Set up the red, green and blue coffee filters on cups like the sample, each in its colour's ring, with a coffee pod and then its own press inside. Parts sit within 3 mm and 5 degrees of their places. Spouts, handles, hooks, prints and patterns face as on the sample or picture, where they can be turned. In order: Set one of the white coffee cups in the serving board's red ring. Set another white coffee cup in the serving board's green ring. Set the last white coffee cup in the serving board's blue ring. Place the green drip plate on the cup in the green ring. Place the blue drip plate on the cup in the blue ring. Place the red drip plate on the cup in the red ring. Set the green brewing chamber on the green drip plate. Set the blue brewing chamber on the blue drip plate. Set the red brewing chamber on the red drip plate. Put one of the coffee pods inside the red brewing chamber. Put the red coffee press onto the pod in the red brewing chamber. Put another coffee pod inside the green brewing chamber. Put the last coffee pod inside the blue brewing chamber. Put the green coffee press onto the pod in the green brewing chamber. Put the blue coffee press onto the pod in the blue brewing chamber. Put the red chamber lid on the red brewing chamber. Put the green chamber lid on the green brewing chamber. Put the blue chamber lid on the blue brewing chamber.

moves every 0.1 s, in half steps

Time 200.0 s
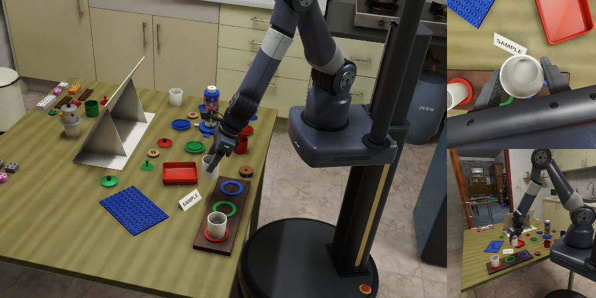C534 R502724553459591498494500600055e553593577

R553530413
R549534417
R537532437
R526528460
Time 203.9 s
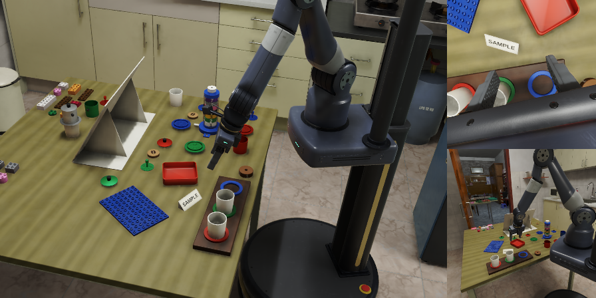C534 R502721561466594504514501599070e555591580

R460494599501520494500
R461496601499520494500
R463500600499520494500
R463500600499520494500
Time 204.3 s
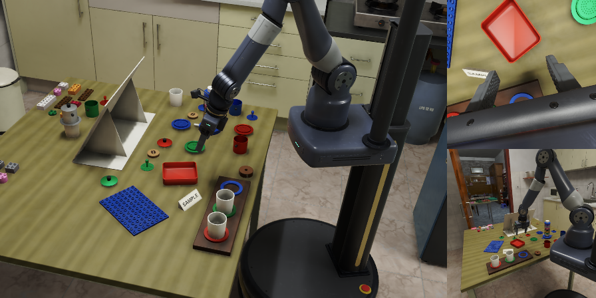C534 R493720583471596508528501596070e549591592

R463500600499520494500
R465498600499520494500
R468498599499520494500
R469500601499520494500
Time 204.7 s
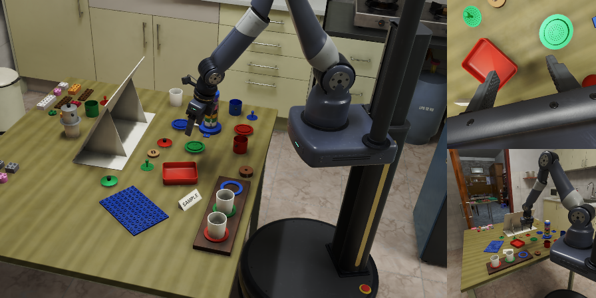C534 R485720604478597510543501590070e544593604

R469500601497520495500
R471500601497520495500
R473498602497520495500
R475498602497520495500
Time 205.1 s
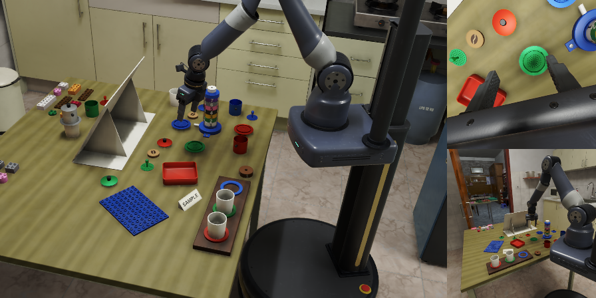C534 R478720627484598510556501583070e539597616

R476500604497520495500
R478500603497520495500
R478498603497520495500
R481498600497520497500
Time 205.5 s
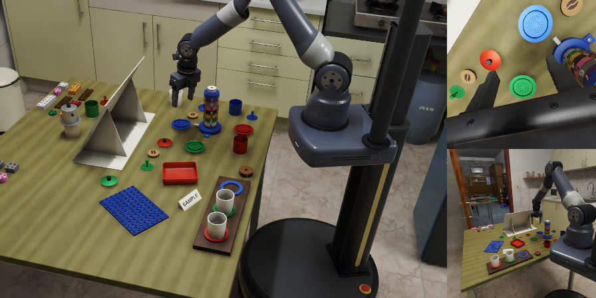C534 R473720649490599508568501573070e536602628

R481500602497520497500
R481500602497520497500
R483502602495520495500
R483504602495520495500
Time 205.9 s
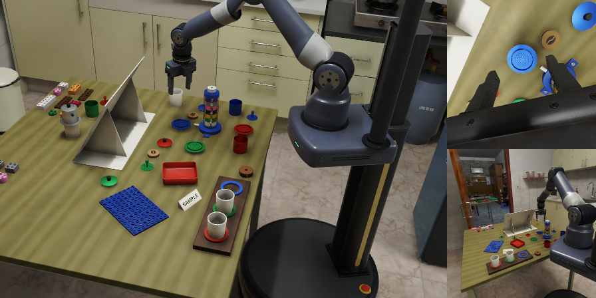C534 R469720672494600506578501562070e532611640

R483508602495520497500
R483514602495520497500
R485524598495520497500
R485534589496518499500
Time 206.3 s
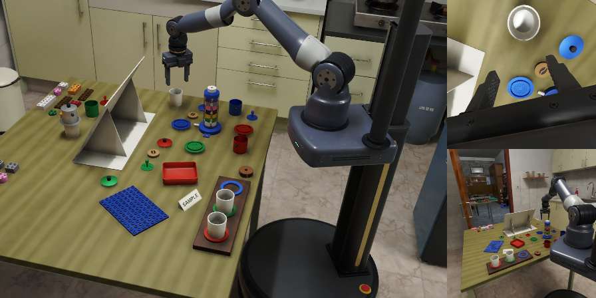C534 R465723692498600503586500551070e529627653

R489540570498516498500
R493540541498512498500
R498530517498508500500
R501512504
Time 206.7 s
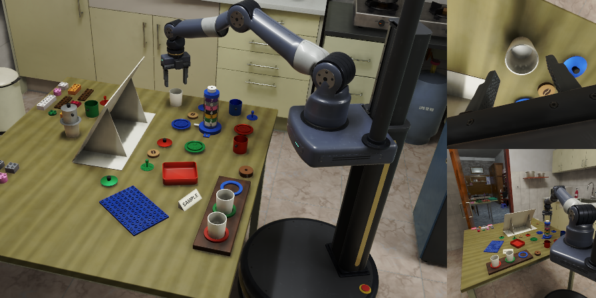C534 R463732705500600499591501541070e527642660

hold
hold
hold
hold
hold
